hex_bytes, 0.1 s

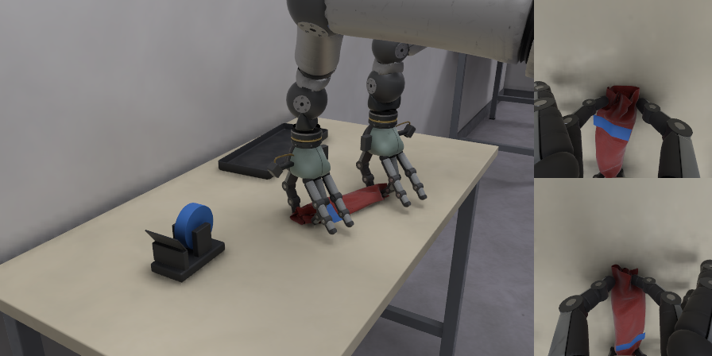R 236 492 1101, -1 100 1, 61 1 -79, 21, tips 0 -20 145, 23 102 129, 0 18 146, -23 98 133. L 69 492 986, 0 100 0, -61 0 79, 40, tips 0 29 145, 23 -100 131, 0 -29 147, -23 -100 132. Base. Camera 510, -1 39 92, 100 2 0

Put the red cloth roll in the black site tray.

800800800800800800E5080080E8008008008008007F2800800800800800800800800800800C418007EC80080080080080080F800800800800800800800
